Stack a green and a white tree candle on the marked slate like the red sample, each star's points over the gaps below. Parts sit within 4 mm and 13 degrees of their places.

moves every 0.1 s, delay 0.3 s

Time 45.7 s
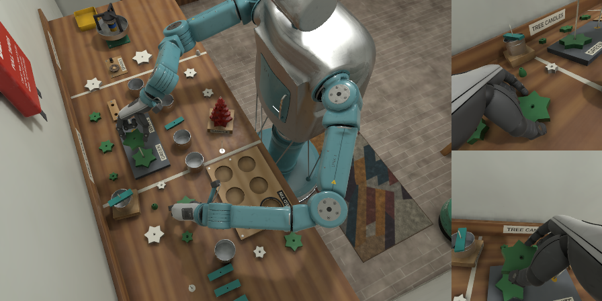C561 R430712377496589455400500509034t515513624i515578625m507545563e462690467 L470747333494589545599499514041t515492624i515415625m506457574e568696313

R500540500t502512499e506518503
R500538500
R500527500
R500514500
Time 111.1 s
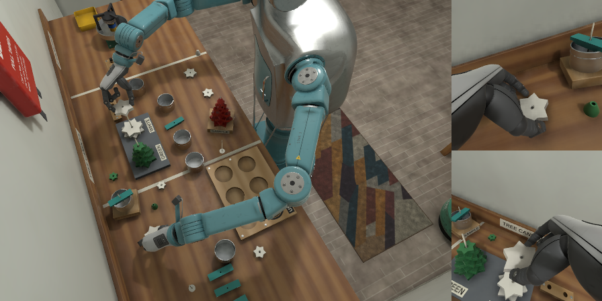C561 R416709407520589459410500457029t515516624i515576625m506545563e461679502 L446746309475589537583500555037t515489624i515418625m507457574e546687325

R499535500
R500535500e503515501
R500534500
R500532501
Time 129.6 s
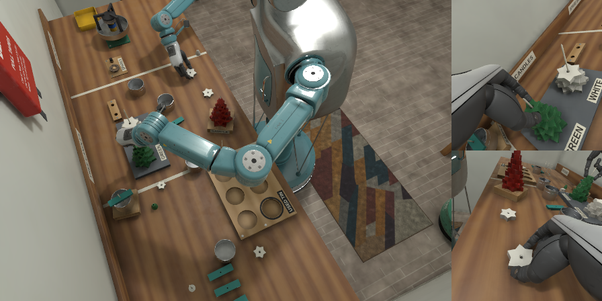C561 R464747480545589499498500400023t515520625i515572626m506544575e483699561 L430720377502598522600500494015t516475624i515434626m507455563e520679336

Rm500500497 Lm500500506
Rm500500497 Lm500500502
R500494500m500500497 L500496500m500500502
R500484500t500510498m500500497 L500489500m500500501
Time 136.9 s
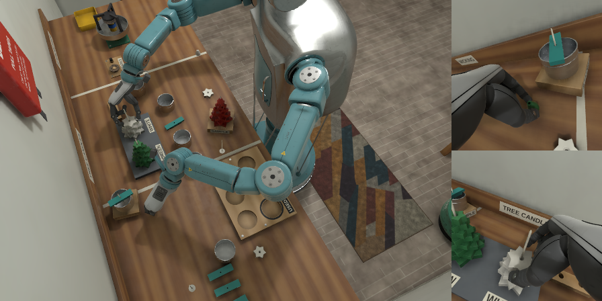C561 R416727407519589459409500458034t515512624i515581626m507543574e463688502 L444744333477597510541500591005t516467624i515438625m507456569e535687329

R515496532500487500500 L491466536500510500500m500500497
R523506537500483499500 L491467538500510500500
R527510540500481499500 L491468539501510499500
R529512541500481499500e508508543 L490468539501510499500m500499498
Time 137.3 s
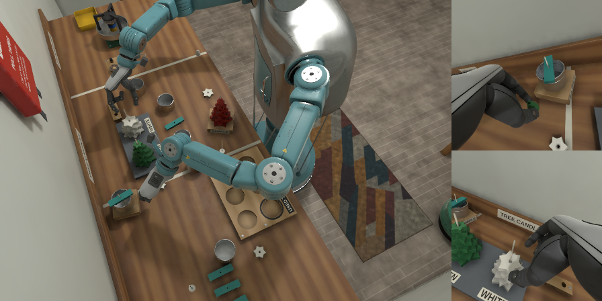C561 R417716414521589460411500454034t515512624i515581626m507543574e461684510 L442730341477597512547501588004t515466624i515438625m507456566e533681328

R531512539500481500500 L491468538500510500500
R533511535500481500500 L491468538500510500500
R537511530500480499500 L492472532500509500500e482486511
R541512526501480499500 L494480524500506500500e488488508
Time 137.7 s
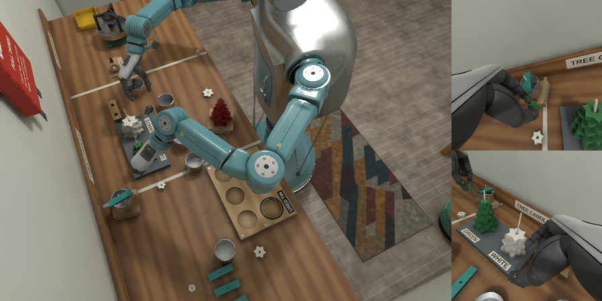C561 R428720431530589466426500433034t515512624i515581626m507543574e463688528 L438716357479597516560500580004t515466624i515438625m507456564e526677332

R544512521501481499500 L496488514501503500500
R547512517500481499500
R548512514500481499500 L500499500500501500500
R548512514500481499500
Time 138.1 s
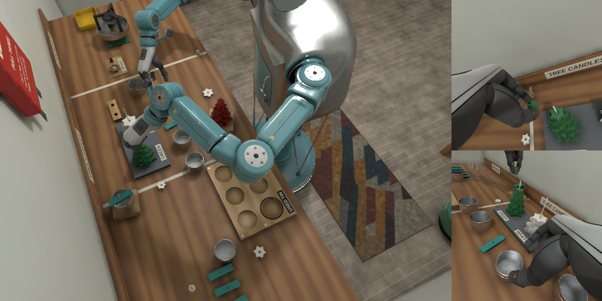C561 R443725445538589476447500415034t515512624i515581626m507543574e468691542 L435705371481597518569500572005t515466624i515438625m507455562e519672336

R542510512500483500500e506503510
R532507509500487500500
R519504505501492499500
R508502502 L500500500
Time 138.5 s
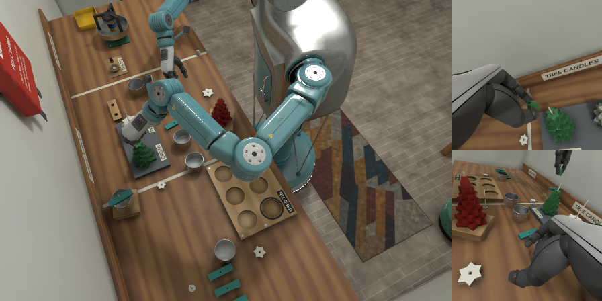C561 R463729452543589487472500404034t515512624i515581626m507543574e473695549 L435704372482597518570500571005t515466624i515438625m507455562e518671336

hold
R500501500500500500500
hold
R501501500t500503500i500497500 L499501501
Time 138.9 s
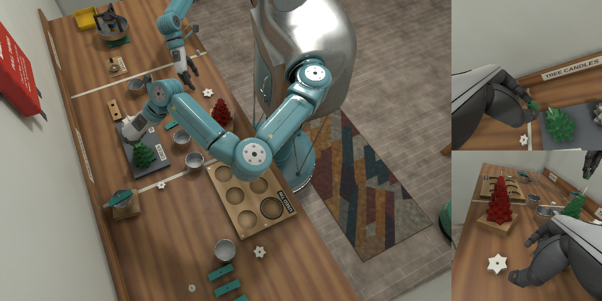C561 R473731455545589493485500401034t515512624i515581626m507543574e474695550 L435704372482597519570500571005t515466624i515438625m507455562e518672336

R508505499 L497503504
R517510497t500507499i501493499m500500498 L494506507
R522513496t500501500i500499500m500501501 L492507510
R522514497499501500500t500504500i500495500m500501500 L492506510
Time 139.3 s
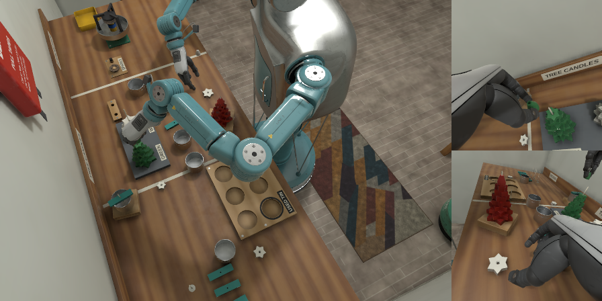C561 R473732455545589493485500401034t515513624i515580626m507543574e474695551 L435704372482597519570500571005t515466624i515438625m507455562e518672336

R517517498t500499500i500501500m500500501 L494505508
R511518499i500501500 L497506505
R506518499 L499507502
R502518499 L499509500
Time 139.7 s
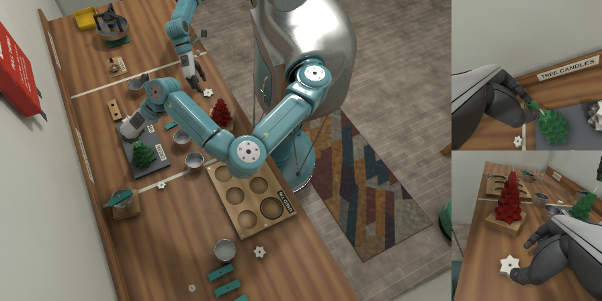C561 R481737453545589493484500401028t515517624i515576625m507544574e476698551 L432706376482597518570500571005t515466624i515438625m507455562e515673339

R500514500 L500511500
R499509500 L500512500
R499504500 L500512500
R500501500 L500512499
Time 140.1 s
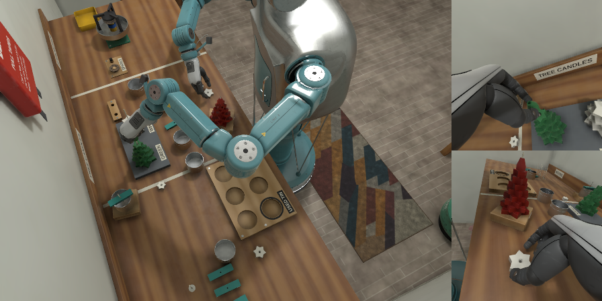C561 R484744453545589492484500401028t515516624i515577625m507543574e478702551 L431709377482597518570500571005t515466624i515438625m507455562e514674340

L500511499
L500509499
hold
L500502500
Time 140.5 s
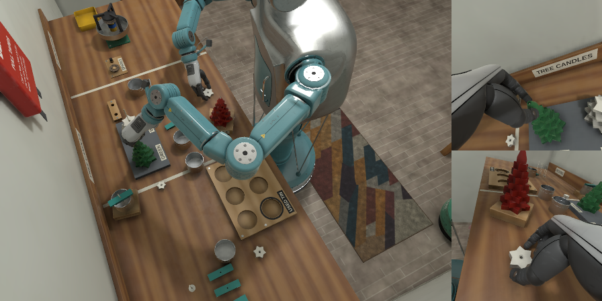C561 R484747453545589492484500401029t515516624i515577625m507543574e478703551 L431714377482597518570500571005t515466624i515438625m507455562e514677340

hold
L500501500
hold
Rt500505500i500495500 Lt500496499i501505499
